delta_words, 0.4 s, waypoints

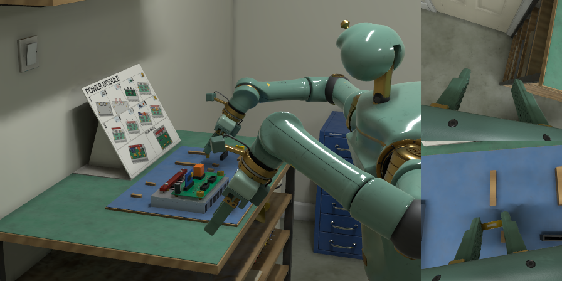R -2 632 2044, -54 84 6, 11 0 99, 28. L 14 519 1220, -54 83 13, 24 1 97, 60. Camera 702, 0 29 96, 100 -1 0

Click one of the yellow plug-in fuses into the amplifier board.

R right 7 up 38 near 158 cw 8 close 10 L right 0
